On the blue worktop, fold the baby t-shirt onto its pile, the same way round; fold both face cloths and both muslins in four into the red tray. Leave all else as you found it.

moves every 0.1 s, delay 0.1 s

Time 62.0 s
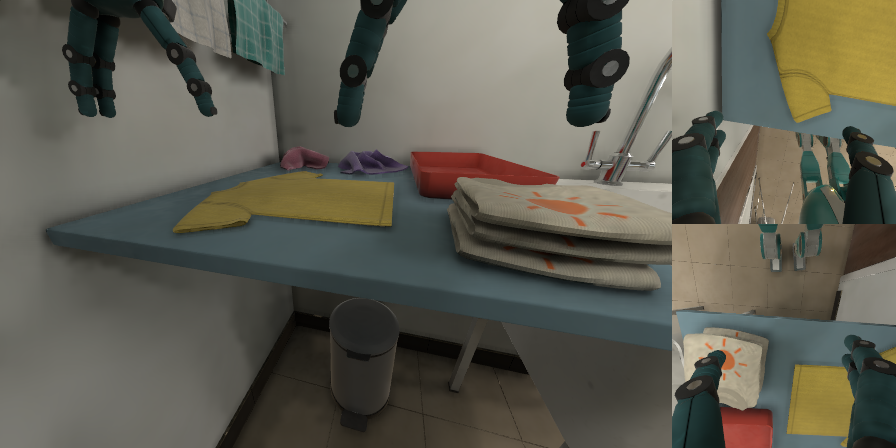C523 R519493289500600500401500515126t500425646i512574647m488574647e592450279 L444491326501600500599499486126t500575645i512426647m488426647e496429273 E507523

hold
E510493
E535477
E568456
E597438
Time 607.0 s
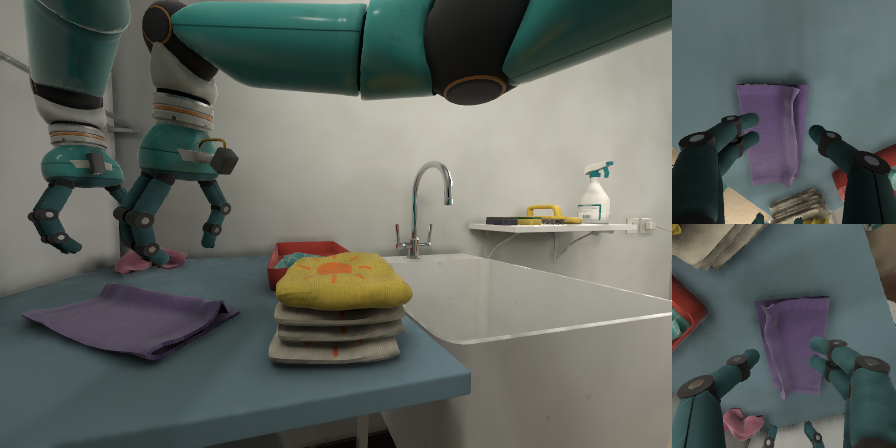C503 R447507321485598516460509409054t500464645i512536646m488535647e527462292 L403508339513599505539491592055t500537645i512465647m488465647e450438286 E497503

R491492491 L500492488e504487494
R496497496 L500498494500500500500e501494497
Le500497498
L500501500
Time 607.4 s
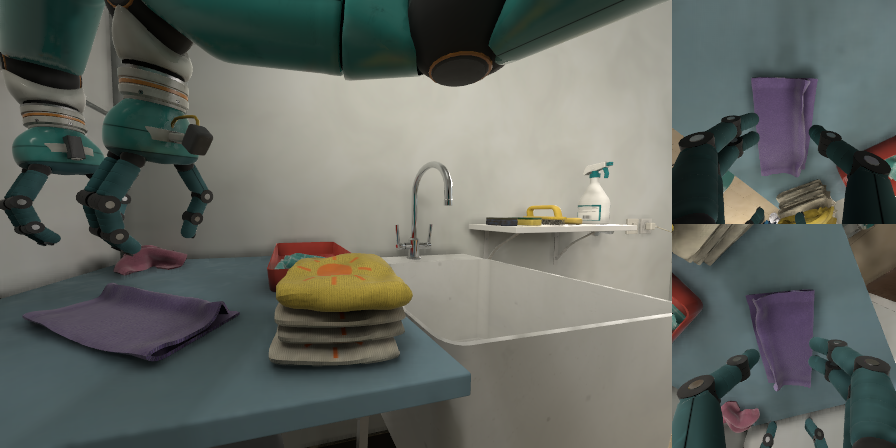C503 R444504317486598517460510409054t500464645i512536646m488535647e524461290 L403506335513599506538490592055t500537645i512465647m488465647e451435284 E497503

hold
hold
R501500500500499500500 L501500500
R504501505500497499500 L503500501500499500500
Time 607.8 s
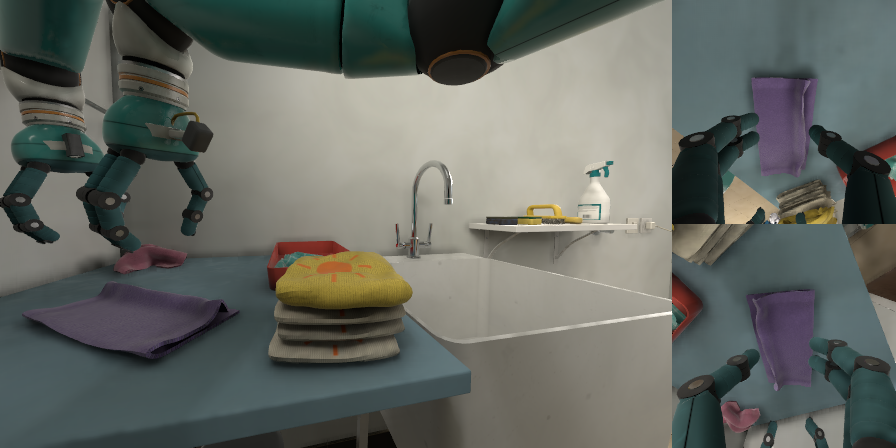C503 R444504317486598517460510409054t500464645i512536646m488535647e525461291 L403505335513599505538490592055t500537645i512465647m488465647e451434284 E497503

R508500510500493498500 L506499502500497500500e507505502
R513500515499489497500 L511499502499495499500e514510503
R517500518498486497500 L515499502499493499500e517512503
R518501519497485497500e506502503 L517499502499492499500e519512502
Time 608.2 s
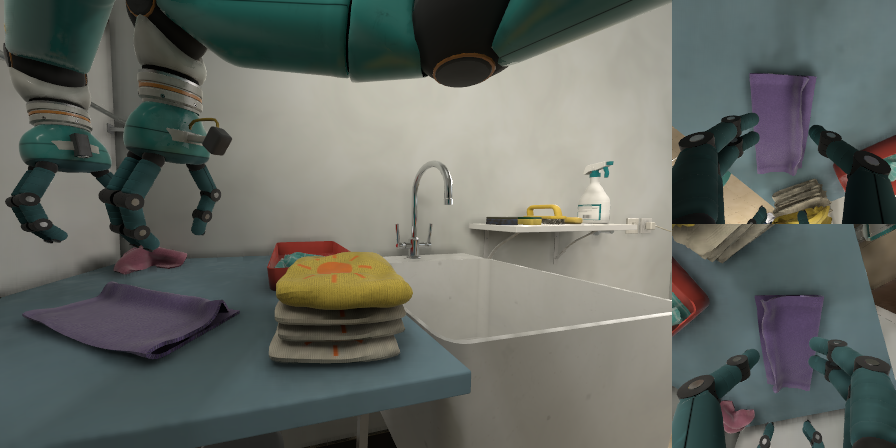C503 R449504322487598514472510404054t500464645i512536646m488535647e527461292 L406505336513599505533491594055t500537645i512465647m488465647e456437285 E497503

R518500519498485497500e507499502 L519498503500492499500
R519499518498484498500 L521498503500492499500
R520502518498484498500 L523501502499491499500
R520499518498484499500 L526498503499488499500
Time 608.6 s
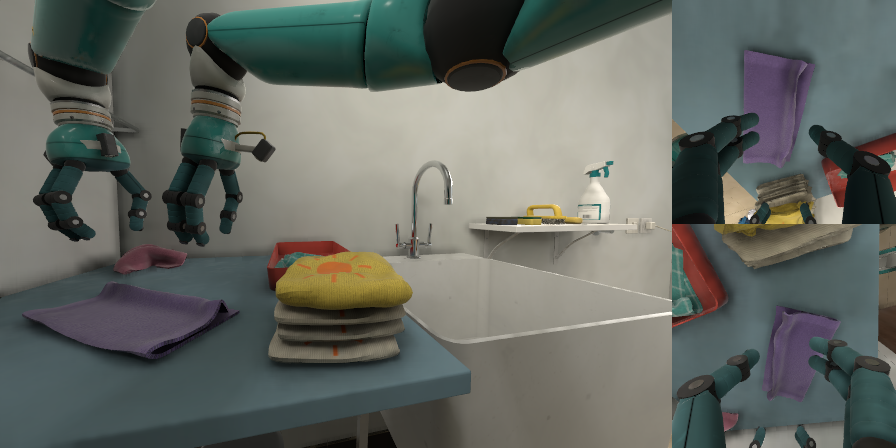C503 R457504330487599507496506400054t500464645i512536646m488535647e530461293 L415504337514599506521491597055t500537645i512465647m488465647e464440284 E497503

R520499517498484499500 L529498502499486499500
R519499516499485500500 L533499500499486499500e524500491
R518499515499486500500 L535499500499485499500e525500488
R516500513499487501500 L535500499499484498500e526501488
